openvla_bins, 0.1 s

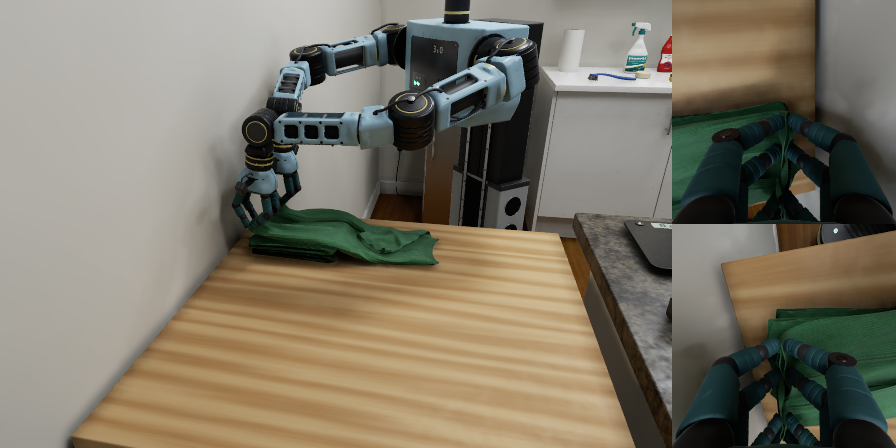R -141 -56 1279, -8 90 43, 94 21 -27, 0, tips 18 -10 129, 19 7 128, -19 8 129, -19 -8 129. L -182 -7 1178, -13 87 47, -93 -27 23, 0, tips 19 10 129, 19 -6 128, -19 -8 129, -19 8 129. Base. Camera 1425, -2 -90 -43

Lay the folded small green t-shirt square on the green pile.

127 128 128 128 127 128 0 128 128 128 128 128 128 128 128 128 128 128 128 128 128 128 129 127 127 0 128 128 128 128 128 128 128 128 128 128 128 128 128 128 128
